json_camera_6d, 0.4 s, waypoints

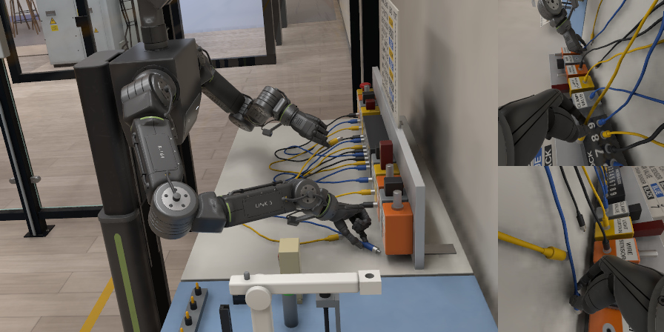R 266 176 1372, 56 83 -4, 62 -38 69, 5, tips 13 25 104, 13 49 106, 6 37 62, -8 34 55, -18 33 50. L 216 -63 1651, 78 46 43, -32 -30 90, 0, tips 11 -33 105, 13 -48 106, 6 -37 54, -8 -36 49, -18 -34 44. Base. Camera 721, -10 -92 -38
{"right": {"position": [0.266, 0.176, 1.372], "rotation": [-0.555, 0.409, 0.725, 0.619, -0.380, 0.688], "gripper": 0.005, "thumb": [0.013, 0.025, 0.104], "index": [0.013, 0.049, 0.106], "middle": [0.006, 0.037, 0.062], "ring": [-0.008, 0.034, 0.055], "little": [-0.018, 0.033, 0.050]}, "left": {"position": [0.216, -0.063, 1.651], "rotation": [-0.540, 0.838, 0.086, -0.322, -0.299, 0.898], "gripper": 0.000, "thumb": [0.011, -0.033, 0.105], "index": [0.013, -0.048, 0.106], "middle": [0.006, -0.037, 0.054], "ring": [-0.008, -0.036, 0.049], "little": [-0.018, -0.034, 0.044]}, "base": [0.000, 0.000, 0.000]}

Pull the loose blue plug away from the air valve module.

{"right": {"position": [0.265, 0.180, 1.373], "rotation": [-0.554, 0.409, 0.725, 0.619, -0.380, 0.687], "gripper": 0.000, "thumb": [0.013, 0.033, 0.104], "index": [0.014, 0.042, 0.105], "middle": [0.006, 0.037, 0.061], "ring": [-0.008, 0.034, 0.055], "little": [-0.018, 0.033, 0.050]}, "left": {"position": [0.216, -0.063, 1.651], "rotation": [-0.539, 0.838, 0.086, -0.321, -0.299, 0.898], "gripper": 0.000, "thumb": [0.013, -0.041, 0.102], "index": [0.014, -0.039, 0.103], "middle": [0.006, -0.037, 0.054], "ring": [-0.009, -0.036, 0.049], "little": [-0.018, -0.035, 0.043]}, "base": [0.000, 0.000, 0.000]}
